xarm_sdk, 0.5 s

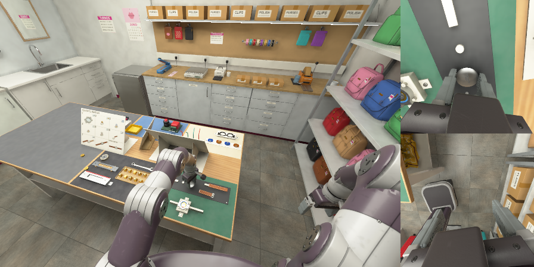R 323 -433 253, 0 0 -100, 0 -100 0, 94. L 549 101 25, 0 0 -100, 81 -59 0, 41. Base. Camera 28 4 874, 77 6 -64, 7 -100 0
right.set_servo_cartesian([322.6, -433.5, 252.7, -179.9, 0.1, 0.0])
right.set_gripper_position(850)
left.set_servo_cartesian([548.7, 100.9, 25.5, -179.8, 0.1, 53.8])
left.set_gripper_position(374)
base.move(0.0, 0.0, 0.0)

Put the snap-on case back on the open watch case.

right.set_servo_cartesian([322.7, -433.4, 252.7, -179.9, 0.1, 0.0])
left.set_servo_cartesian([523.6, 105.6, 54.1, -179.8, 0.1, 53.8])
left.set_gripper_position(285)
base.move(0.0, -0.1, 0.0)
